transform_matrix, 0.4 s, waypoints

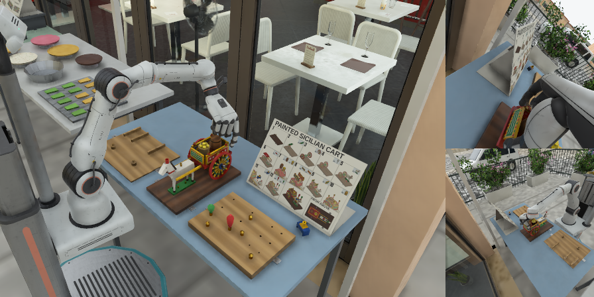R 646 -61 141, -9 1 -100, 13 -99 -2, 56, tips 21 13 177, 22 119 178, 9 63 91, -14 60 81, -31 58 74. Base. Camera -170 -1114 1048, 50 64 -59, 80 -59 3
matrix: 0.987 0.133 -0.093 0.646 0.134 -0.991 0.010 -0.061 -0.091 -0.022 -0.996 0.141; gripper: 0.056; thumb: 0.021 0.013 0.177; index: 0.022 0.119 0.178; middle: 0.009 0.063 0.091; ring: -0.014 0.060 0.081; little: -0.031 0.058 0.074
base: 0.000 0.000 0.000

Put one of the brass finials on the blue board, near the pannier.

matrix: 0.986 0.142 -0.083 0.646 0.143 -0.990 0.005 -0.061 -0.081 -0.017 -0.997 0.147; gripper: 0.059; thumb: 0.021 0.011 0.177; index: 0.022 0.121 0.178; middle: 0.009 0.062 0.104; ring: -0.014 0.057 0.091; little: -0.030 0.057 0.079
